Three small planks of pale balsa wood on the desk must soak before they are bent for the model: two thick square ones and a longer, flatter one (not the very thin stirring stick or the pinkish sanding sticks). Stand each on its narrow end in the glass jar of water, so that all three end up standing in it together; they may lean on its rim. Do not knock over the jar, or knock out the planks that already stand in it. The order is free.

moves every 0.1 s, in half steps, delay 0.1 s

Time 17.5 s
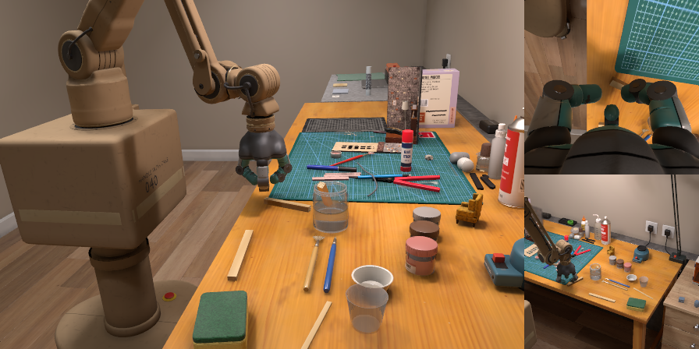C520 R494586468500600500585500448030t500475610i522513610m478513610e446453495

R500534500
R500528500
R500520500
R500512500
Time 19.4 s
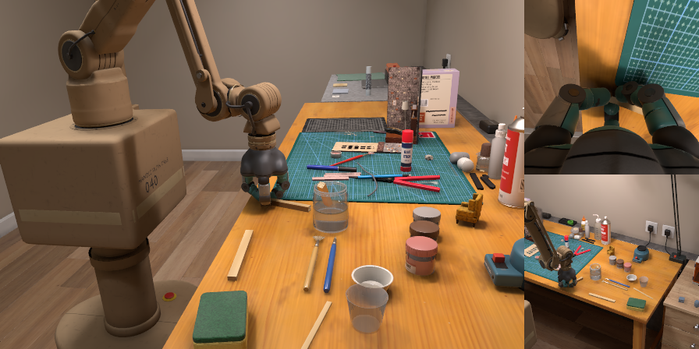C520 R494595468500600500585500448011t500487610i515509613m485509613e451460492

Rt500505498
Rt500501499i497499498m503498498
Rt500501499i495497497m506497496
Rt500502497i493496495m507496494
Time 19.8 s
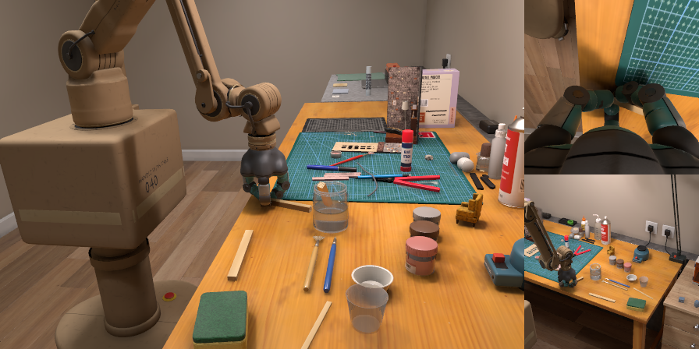C520 R494595468500600500585500448008t500491609i515509612m485509613e451460492

hold
hold
R500488500498498501500t500500499m507496494
R500476500498496504500t500499501
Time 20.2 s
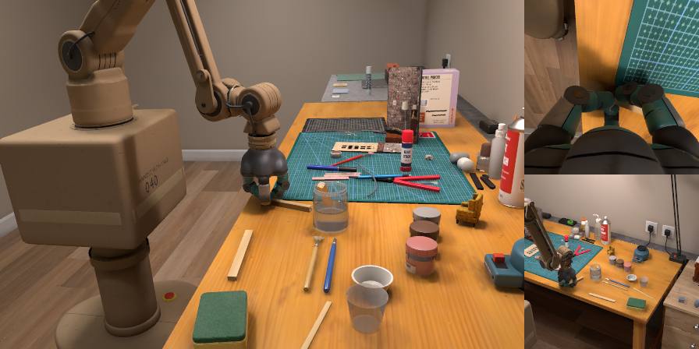C520 R494595468500600500586500448007t500493606i514508613m485509613e451460492

R500462497497488512500
R505452493493478521500t500501500
R508444491491472527500t500501499
R510442487491468533500
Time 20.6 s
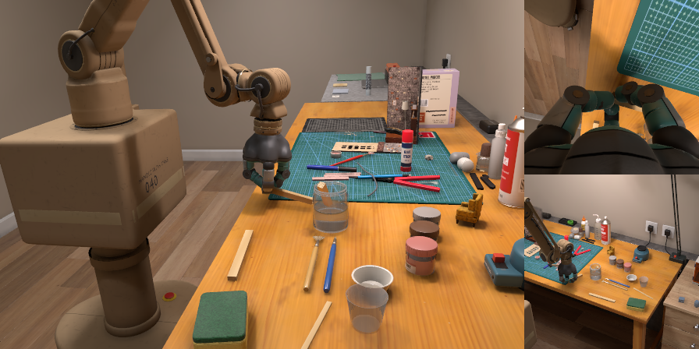C520 R495585467489599496591509459007t500492607i515508613m485509613e449455496

R513442482489466534500
R515444478489466534500
R517446476489464534500
R515458478490470529500
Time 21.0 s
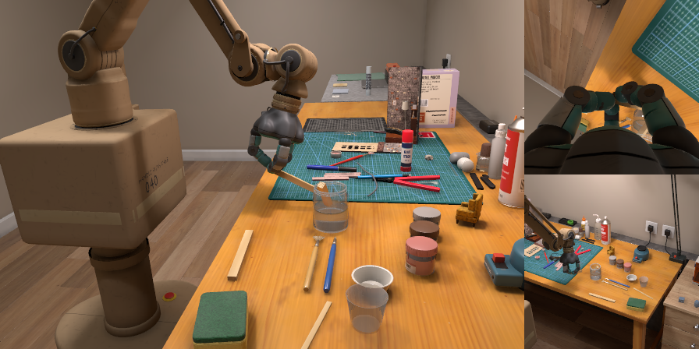C520 R498573463467593483593530481007t500493606i515508613m485509613e449453501

R507480489
hold
hold
R500500500
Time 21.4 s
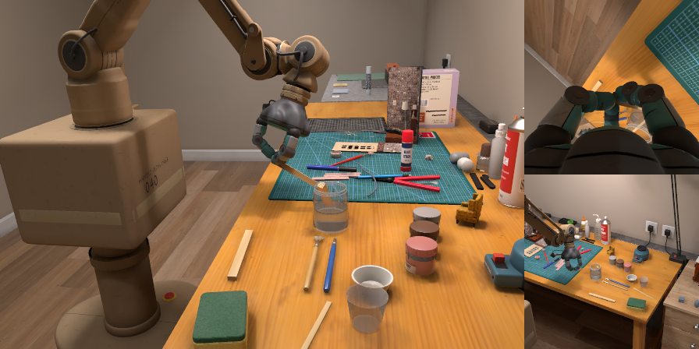C520 R499569460460589476592538489007t500493606i515508613m485509613e451454503

hold
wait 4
R500488500501498502500
R500474497499494506500
R504462492496486511500
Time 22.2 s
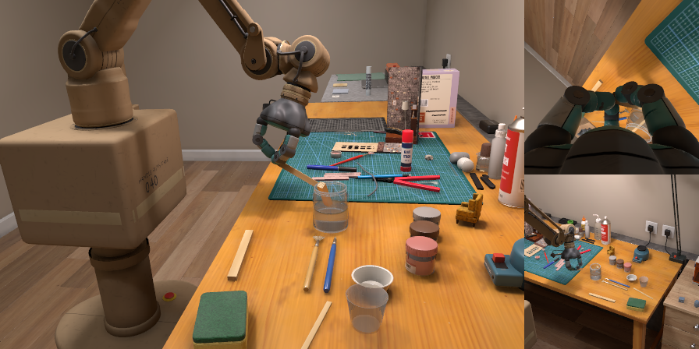C520 R499568460460588476592539490007t500493606i515508613m485509613e450453503

R510456487495476517500
R515450480494468525500
R519448472492464529500
R524450463492462529500
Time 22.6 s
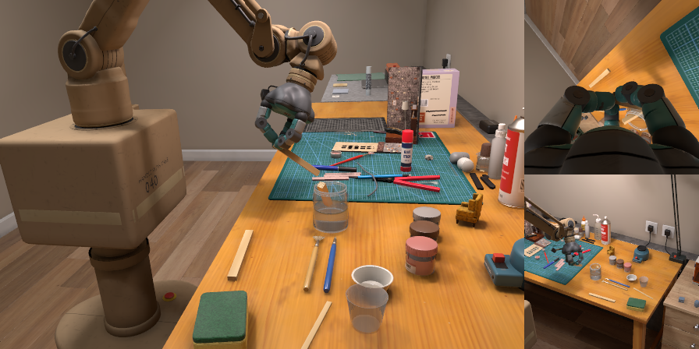C520 R501558457454582466586550504007t500493606i515508613m485509613e450452505

R528454458494462531500
R531458455492462532500
R535464454491462530500
R538470452492460529500
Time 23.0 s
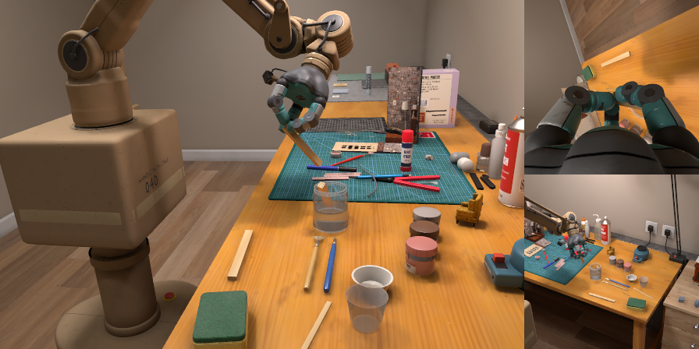C520 R507548448449569449569569523007t500493606i515508613m485509613e453455506

R540476450492460529500
R541484452491462530500
R542492453491464527500
R540500460493466523500
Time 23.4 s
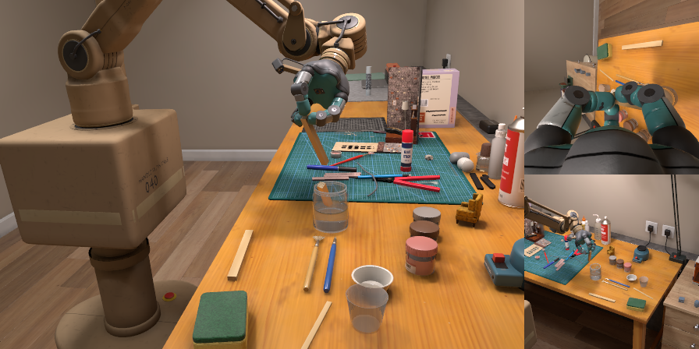C520 R516542438452554431543583536007t500493606i515508613m485509613e457460505

R535504470493472521500
R528508478495478517500
R523512484496484511500
R515512490497490505500
